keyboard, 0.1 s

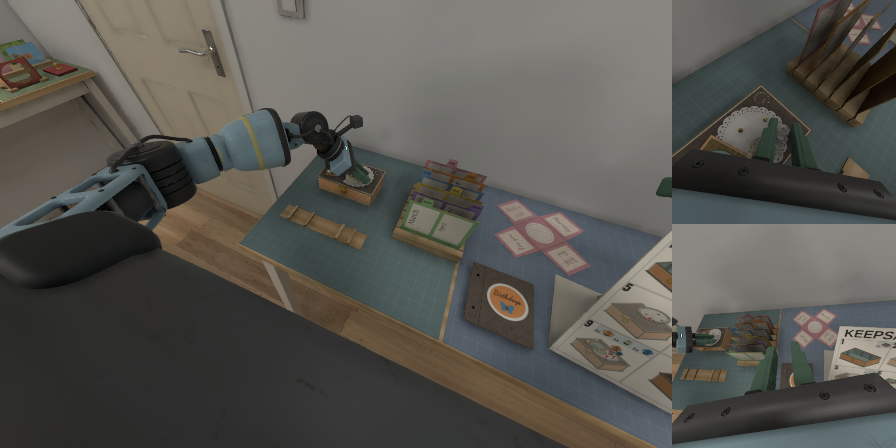R 373 178 179, 19 64 75, 97 1 -25, 20. L 80 452 512, 68 73 6, 9 0 -100, 19. Base. Head 25 53. Camera 534, 0 80 61, 100 0 0

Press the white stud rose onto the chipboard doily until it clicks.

L> f1 x18
